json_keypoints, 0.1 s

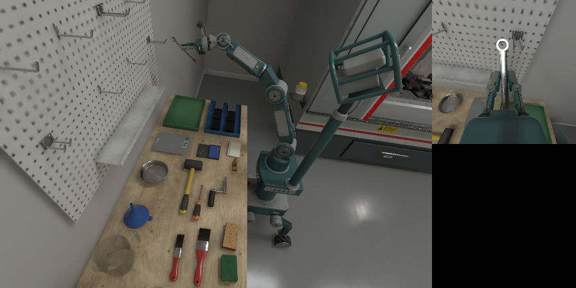R 676 -129 1458, 97 8 -21, 11 -99 12, 12. Base. Camera 449 891 1857, 0 -70 -72, -99 -10 10
{"arm": {"points": [559.5, -139.0, 1483.2, 674.6, -113.3, 1455.7, 678.1, -145.3, 1459.8]}, "base": [0.0, 0.0, 0.000]}

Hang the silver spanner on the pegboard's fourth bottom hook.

{"arm": {"points": [568.9, -142.0, 1483.4, 684.3, -120.4, 1455.1, 686.9, -146.9, 1458.2]}, "base": [0.0, -0.1, 0.000]}
